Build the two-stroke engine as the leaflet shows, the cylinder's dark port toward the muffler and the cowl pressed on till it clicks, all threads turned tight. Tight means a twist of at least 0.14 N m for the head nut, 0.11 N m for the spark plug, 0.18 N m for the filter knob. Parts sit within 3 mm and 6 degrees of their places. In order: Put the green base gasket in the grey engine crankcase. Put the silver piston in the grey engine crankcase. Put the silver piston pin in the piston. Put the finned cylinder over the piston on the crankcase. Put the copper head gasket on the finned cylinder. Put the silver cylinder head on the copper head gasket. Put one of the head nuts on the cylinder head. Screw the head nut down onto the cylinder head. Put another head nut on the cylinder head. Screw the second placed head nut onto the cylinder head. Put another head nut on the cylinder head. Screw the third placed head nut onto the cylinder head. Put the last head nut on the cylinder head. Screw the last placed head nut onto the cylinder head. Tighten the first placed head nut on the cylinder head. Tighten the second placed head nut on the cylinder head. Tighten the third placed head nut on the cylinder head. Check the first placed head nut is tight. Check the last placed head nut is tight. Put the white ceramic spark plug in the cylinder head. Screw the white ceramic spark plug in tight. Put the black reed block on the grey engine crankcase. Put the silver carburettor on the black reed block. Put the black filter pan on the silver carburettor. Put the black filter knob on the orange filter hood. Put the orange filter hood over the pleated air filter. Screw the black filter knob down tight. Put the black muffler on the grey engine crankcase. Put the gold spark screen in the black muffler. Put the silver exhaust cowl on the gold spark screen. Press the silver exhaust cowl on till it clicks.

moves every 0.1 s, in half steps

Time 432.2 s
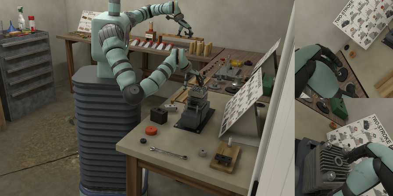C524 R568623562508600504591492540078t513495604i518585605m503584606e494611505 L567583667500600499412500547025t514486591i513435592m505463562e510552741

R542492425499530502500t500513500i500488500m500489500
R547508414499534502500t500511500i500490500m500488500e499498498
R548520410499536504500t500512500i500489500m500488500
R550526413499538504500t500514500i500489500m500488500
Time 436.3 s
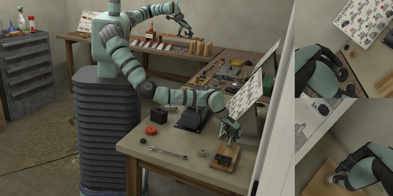C524 R603659500500600500589500454004t513530604i517546606m503547606e509609514 L567583667500600500412500547025t514486591i513435592m505463562e510552742

R494430505500498500500
R489412522500492500500
R483408541500486500500
R477412556500480500500
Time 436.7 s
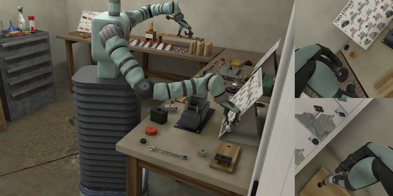C524 R601640507501600499592499461004t513530604i517546606m503547606e506607510 L567583667500600500412500547025t514486591i513435592m505463562e510552742

R472420565502476501500
R470428572502474501500
R468434578502472501500
R467440582501468502500
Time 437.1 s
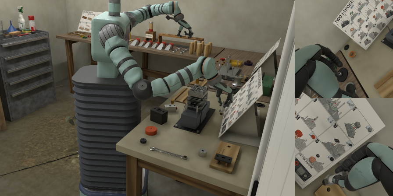C524 R594625523501600500598499480004t513530604i517546606m503547606e504607508 L567583667500600500412500547025t514486591i513435592m505463562e510552741

R466444584501468502500
R464446585502468501500
R464446585502468501500
R465446586501468502500
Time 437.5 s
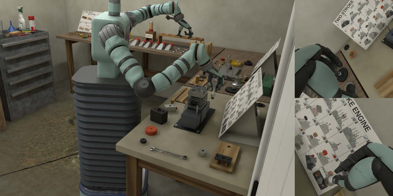C524 R587614541501600500600499504004t513530604i517546606m503547606e506605508 L567583667500600500412500547025t514486591i513435592m505463562e510552741

R464452589501468502500t500513496
R463462593502466501500
R461474593502464501500
R464490585501468502500
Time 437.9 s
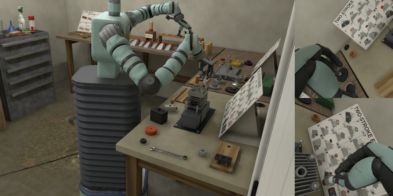C524 R579608561501600499596500529002t513531604i517544605m503548606e511602510 L567583667500600500412500547025t514486591i513435592m505463562e510552741

R469504574502472501500t499512496i500494498m501493496
R479520548502482501500e501526525
R489530522502492501500
R496520507t499510497i500496499
